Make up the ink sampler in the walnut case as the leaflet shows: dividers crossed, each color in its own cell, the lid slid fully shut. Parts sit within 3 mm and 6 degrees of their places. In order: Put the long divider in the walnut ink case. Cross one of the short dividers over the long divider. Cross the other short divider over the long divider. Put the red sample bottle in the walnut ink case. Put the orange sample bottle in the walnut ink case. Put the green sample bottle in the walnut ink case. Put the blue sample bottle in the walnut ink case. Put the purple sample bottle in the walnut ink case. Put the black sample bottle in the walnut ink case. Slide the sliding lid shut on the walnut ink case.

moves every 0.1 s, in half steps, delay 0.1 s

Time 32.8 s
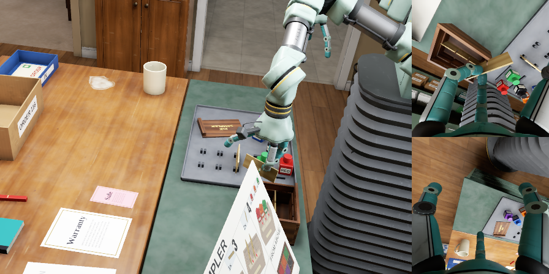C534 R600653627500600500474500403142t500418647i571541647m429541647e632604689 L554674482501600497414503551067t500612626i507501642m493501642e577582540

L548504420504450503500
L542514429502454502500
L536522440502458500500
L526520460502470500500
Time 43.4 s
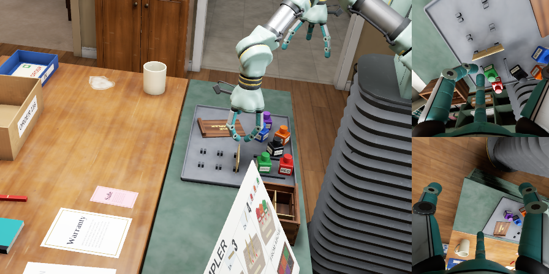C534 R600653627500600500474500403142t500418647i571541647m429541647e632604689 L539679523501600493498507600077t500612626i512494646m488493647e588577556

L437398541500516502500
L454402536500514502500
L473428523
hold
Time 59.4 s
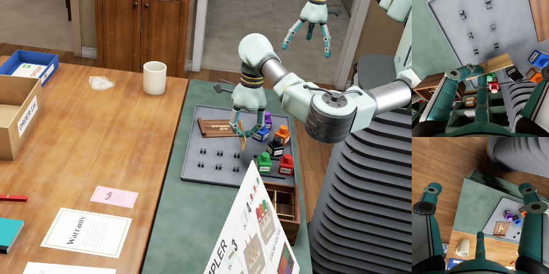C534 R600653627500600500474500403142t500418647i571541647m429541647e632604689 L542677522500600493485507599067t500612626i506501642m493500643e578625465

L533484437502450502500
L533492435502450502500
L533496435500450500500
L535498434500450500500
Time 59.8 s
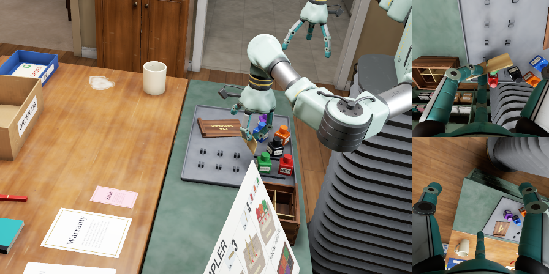C534 R600653627500600500474500403142t500418647i571541647m429541647e632604689 L547674513500600494459505591067t500612626i506501642m493500643e584625457

L535498434502450500500
L535496434502450502500
L535496434502450502500
L535496434502450502500
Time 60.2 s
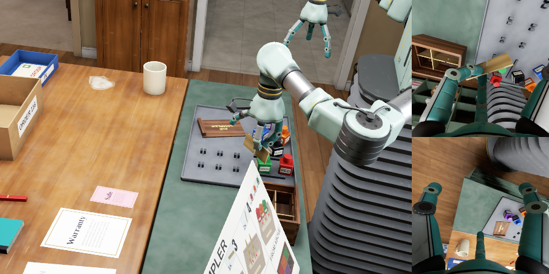C534 R600653627500600500474500403142t500418647i571541647m429541647e632604689 L552674503501600495436504577067t500612626i506501642m493500643e591626448

L533498435502450502500
L533498435502450502500
L533498435502450500500
L535496436502450500500
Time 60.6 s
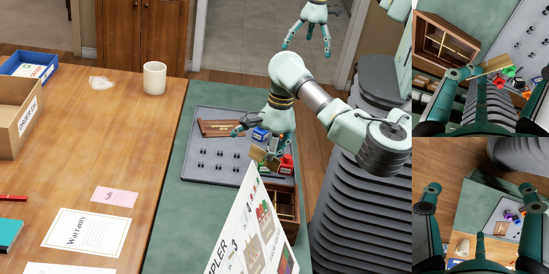C534 R600653627500600500474500403142t500418647i571541647m429541647e632604689 L557674492501600497418503557067t500612626i506501642m493500643e600626440

L535498434502450500500
L535502436502450502500
L532512441504450503500
L528520450504454503500
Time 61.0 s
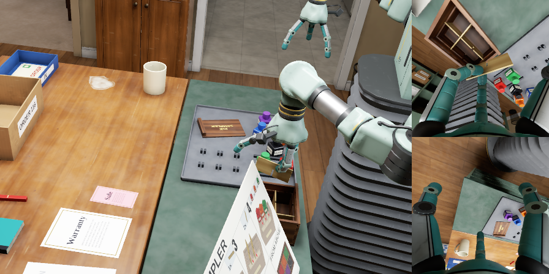C534 R600653627500600500474500403142t500418647i571541647m429541647e632604689 L562674482501600498406502533067t500612626i506501642m493500643e610624433

L519518467502468502500
L512510482
hold
L504498499500498500500
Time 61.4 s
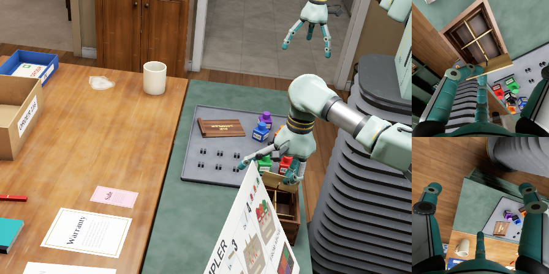C534 R600653627500600500474500403142t500418647i571541647m429541647e632604689 L565677476500600500401500514067t500612626i506501642m493500643e617622429

hold
hold
hold
L502498502
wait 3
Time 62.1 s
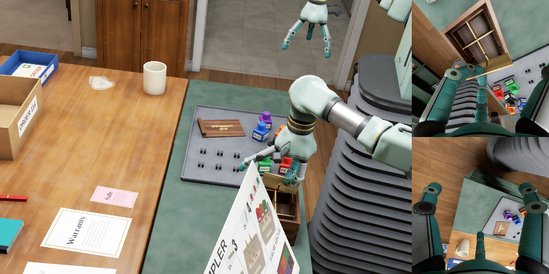C534 R600653627500600500474500403142t500418647i571541647m429541647e632604689 L565678476500600500401500513067t500612626i506501642m493500643e617622428

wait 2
L500506498505496495500
L500514498508494489500
L501518496
L504516499504496493500
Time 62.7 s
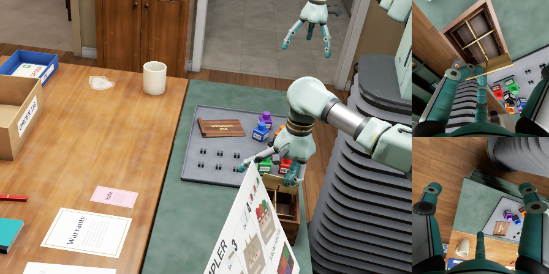C534 R600653627500600500474500403142t500418647i571541647m429541647e632604689 L565679475502600502401502512067t500612626i506501642m493500643e617622429

L504514499502498492500
L502514502500500492500
L500518502498500489500
L498522502498500489500
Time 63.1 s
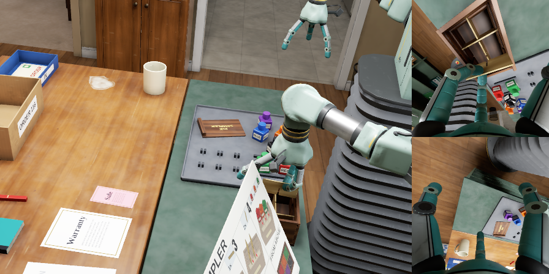C534 R600653627500600500474500403142t500418647i571541647m429541647e632604689 L565682475507600504401507510067t500612626i506501642m493500643e616623429

L498528502
L500532502
L502534500
L504534501
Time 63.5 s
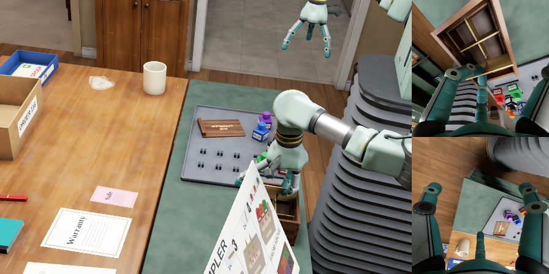C534 R600653627500600500474500403142t500418647i571541647m429541647e632604689 L565686475512599503401512510067t500612626i506501642m493500643e614626431

L504532501500500500500
L502532500
L502534502
L502536500
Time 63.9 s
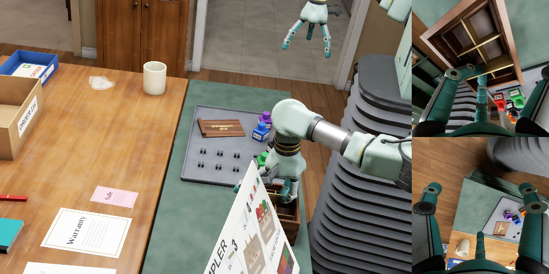C534 R600653627500600500474500403142t500418647i571541647m429541647e632604689 L565692475512599503401512510067t500612626i506501642m493500643e614627431

L502530500
L504520501
hold
hold
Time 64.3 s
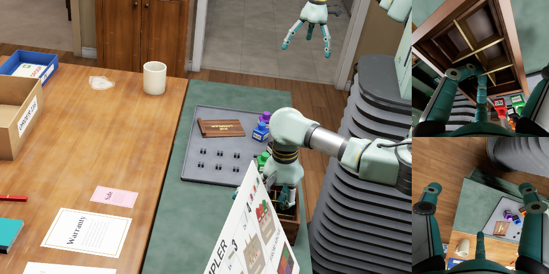C534 R600653627500600500474500403142t500418647i571541647m429541647e632604689 L565697475512599503401512510067t500612626i506501642m493500643e613629431

hold
hold
Li510494503m492495501
Lm493496500
Li510494503m493496500
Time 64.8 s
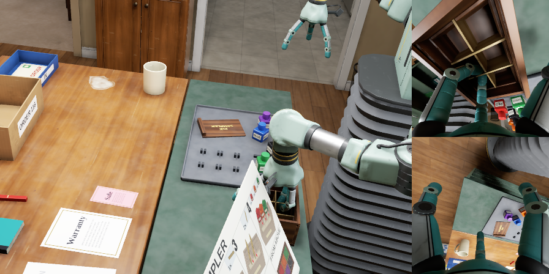C534 R600653627500600500474500403142t500418647i571541647m429541647e632604689 L565697475512599503401512510071t500612626i509499643m490499643e613629431

Li506496502m495496502
Li499498502m500497503
Li496499501m502498503
hold
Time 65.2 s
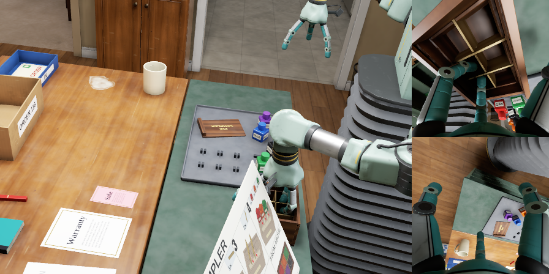C534 R600653627500600500474500403142t500418647i571541647m429541647e632604689 L565698475512599503401512510080t500612626i516494646m485494645e613629431

Li497500500m502500501
hold
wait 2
L502466500
L502436502
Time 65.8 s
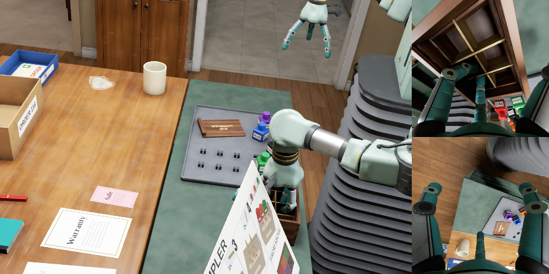C534 R600653627500600500474500403142t500418647i571541647m429541647e632604689 L565697475512599503401512510077t500612626i512494646m488494647e613629431

L502404502
L504396503
L504418501
L504450501
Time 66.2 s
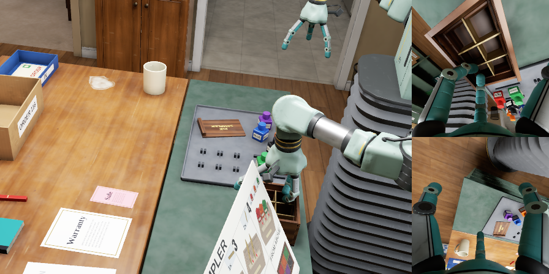C534 R600653627500600500474500403142t500418647i571541647m429541647e632604689 L565686475512599503401512510077t500612626i512494646m488494647e614626431

hold
hold
hold
hold
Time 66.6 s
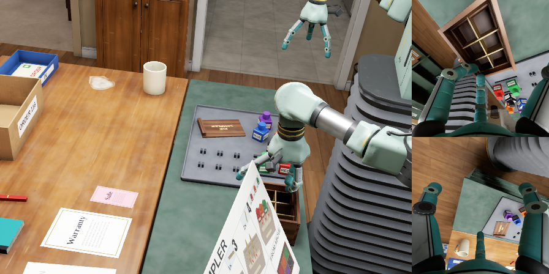C534 R600653627500600500474500403142t500418647i571541647m429541647e632604689 L565681475512599503401512510077t500612626i512494646m488494647e614624431

L507496526498490502500t500468519i509494500m491494500
L514496552495480503500t500458521
L523496582493466507500t500465514
L529494601492458511500t500477503
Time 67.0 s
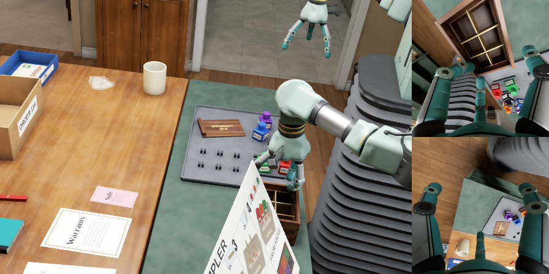C534 R600653627500600500474500403142t500418647i571541647m429541647e632604689 L566680479511599502401511504065t500578646i519489646m481489647e613625431

L533494614491452513500t500479500e444544544
L534494619491450515500t500480500
L533494621493448515500t500484500
L533496621493448515500t500488500
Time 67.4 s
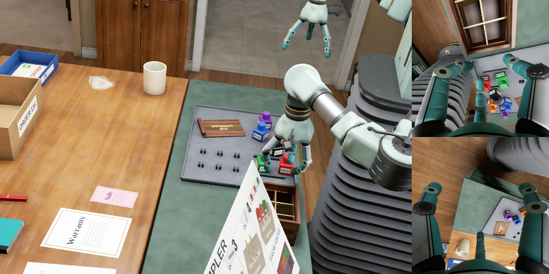C534 R600653627500600500474500403142t500418647i571541647m429541647e632604689 L570680496504600499402504479051t500551647i521488646m479488647e605630436

L533500621495448517500t500488500e416532587
L534506617495450517500t500488500e415518591
L530522598495454515500t500488500e430512578
L523534572497462514500t500487500e451516562
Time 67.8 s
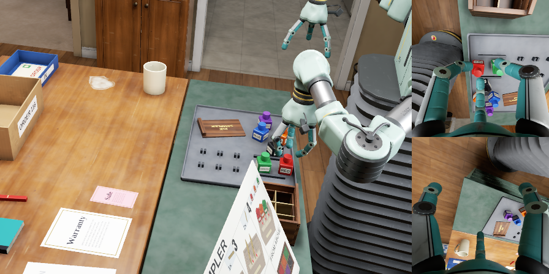C534 R600653627500600500474500403142t500418647i571541647m429541647e632604689 L574681514496600496411495454040t500536647i521488646m479488647e593636448

L514532542498474510500t500497499i496502499m504503498e472514539
L508520520t500491496i486508494m514508493
Lt500497499i498501499m502501499
Lt500491498i494504497m506503497
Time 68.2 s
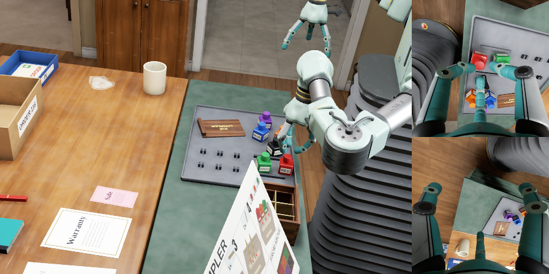C534 R600653627500600500474500403142t500418647i571541647m429541647e632604689 L576685521492599494419490442021t500525645i513492644m487492643e587638456

Lt500502502i508495503m492495503
Lt500502502i507496503m493496503
L502500500
L500516500500508500500e503502496
